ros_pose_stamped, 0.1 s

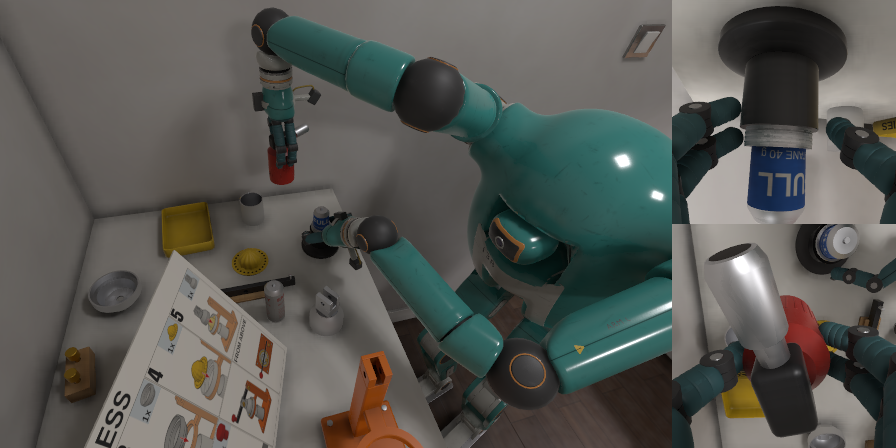R 433 -416 231, 0 1 -100, 21 98 1, 44, tips 0 -30 145, 12 30 146, -12 31 146. L 383 -326 60, -3 -79 -61, 100 -3 0, 57, tips 0 38 145, 12 -37 147, -12 -36 147. Camera 734 198 666, -44 -59 -68, -83 55 6
right_pose: {position: {x: 0.4327, y: -0.4165, z: 0.2306}, orientation: {x: -0.108, y: -0.994, z: -0.007, w: 0.002}}
right_gripper: {position: 0.0438}
right_thumb: {thumb_x: 0.0000, thumb_y: -0.0305, thumb_z: 0.1452}
right_index: {index_x: 0.0115, index_y: 0.0301, index_z: 0.1462}
right_middle: {middle_x: -0.0115, middle_y: 0.0308, middle_z: 0.1463}
left_pose: {position: {x: 0.3833, y: -0.3258, z: 0.0599}, orientation: {x: 0.642, y: 0.625, z: -0.319, w: 0.308}}
left_gripper: {position: 0.0570}
left_thumb: {thumb_x: 0.0000, thumb_y: 0.0378, thumb_z: 0.1452}
left_index: {index_x: 0.0115, index_y: -0.0366, index_z: 0.1465}
left_middle: {middle_x: -0.0115, middle_y: -0.0361, middle_z: 0.1466}

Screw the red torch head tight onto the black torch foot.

right_pose: {position: {x: 0.4101, y: -0.3814, z: 0.2188}, orientation: {x: -0.107, y: -0.994, z: -0.006, w: 0.003}}
right_gripper: {position: 0.0289}
right_thumb: {thumb_x: 0.0000, thumb_y: 0.0005, thumb_z: 0.1333}
right_index: {index_x: 0.0115, index_y: 0.0055, index_z: 0.1383}
right_middle: {middle_x: -0.0115, middle_y: 0.0052, middle_z: 0.1383}
left_pose: {position: {x: 0.3820, y: -0.3262, z: 0.0440}, orientation: {x: 0.626, y: 0.609, z: -0.349, w: 0.340}}
left_gripper: {position: 0.0481}
left_thumb: {thumb_x: 0.0000, thumb_y: 0.0327, thumb_z: 0.1452}
left_index: {index_x: 0.0115, index_y: -0.0315, index_z: 0.1465}
left_middle: {middle_x: -0.0115, middle_y: -0.0311, middle_z: 0.1466}
